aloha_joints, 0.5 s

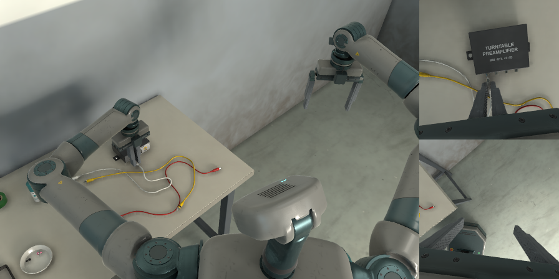R joints 113 32 -95 74 -73 102 -137, 688 -234 1115, 0 0 -100, 0 -100 0, 128. L joints 78 56 -80 88 83 -89 77, 640 429 830, 0 0 -100, 71 -70 0, 10. Torso joints 635. Camera -279 138 1943, 69 1 -73, 4 -100 3
[1.356, 0.977, -1.396, 1.536, 1.451, -1.558, 1.337, 0.07, 1.968, 0.551, -1.650, 1.287, -1.282, 1.787, -2.387, 1.00, 0.635]

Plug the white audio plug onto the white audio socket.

[1.357, 0.970, -1.394, 1.502, 1.449, -1.557, 1.311, 0.00, 1.968, 0.551, -1.650, 1.286, -1.282, 1.788, -2.388, 1.00, 0.635]
